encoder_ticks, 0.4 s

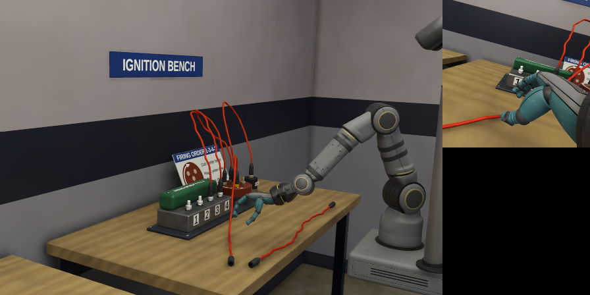R joints -45 15 -10 124 33 -24 17, 489 281 86, 34 52 -79, 94 -19 28, 42, tips 12 12 105, 18 67 105, 3 67 105. Torso joints 525. Base. Camera -188 1631 556, 48 -86 -16, -87 -50 3
1536,2219,1938,3462,2428,1777,2241,42,12,12,105,18,67,105,3,67,105,525,0,0,2048

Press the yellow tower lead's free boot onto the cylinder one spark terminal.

1497,2278,1954,3335,2299,1935,2233,42,12,12,105,18,67,105,3,66,105,526,0,0,2048
